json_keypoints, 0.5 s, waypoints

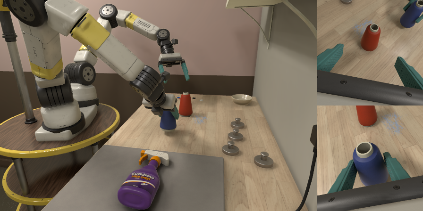R 527 -187 76, 29 66 -69, 92 -40 0, 57. L 584 89 154, 21 -65 -73, -95 -32 1, 110. Camera 487 -1013 417, 0 94 -34, 100 -1 -4
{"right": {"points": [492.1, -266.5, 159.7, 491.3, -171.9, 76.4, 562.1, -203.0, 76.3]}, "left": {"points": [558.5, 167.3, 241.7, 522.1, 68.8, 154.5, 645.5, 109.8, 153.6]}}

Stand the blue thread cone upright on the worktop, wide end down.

{"right": {"points": [497.4, -273.4, 139.9, 492.8, -170.9, 69.0, 557.2, -190.5, 68.5]}}
